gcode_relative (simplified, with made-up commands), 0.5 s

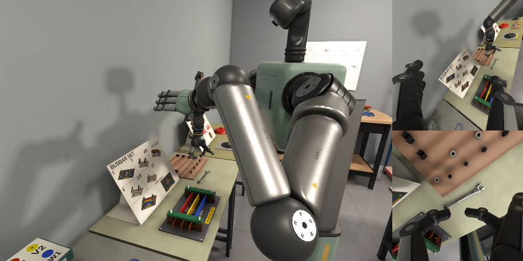R 351 -482 965, -2 0 -100, -79 -62 2, 24, tips 0 -21 129, 23 102 130, 0 20 130, -23 100 132. L 433 46 1381, 37 -85 -37, -88 -21 -42, 126, tips 0 76 145, 23 -74 147, 0 -74 147, -23 -74 147. Base. Camera 395 782 1548, -2 -95 -31, -100 2 1

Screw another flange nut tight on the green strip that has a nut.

T1 G91 G1 X23.7 Y-105.3 Z-13.5 A0.4 B-0.3 C19.0 S24.1
T2 G91 G1 X0.0 Y-0.3 Z0.0
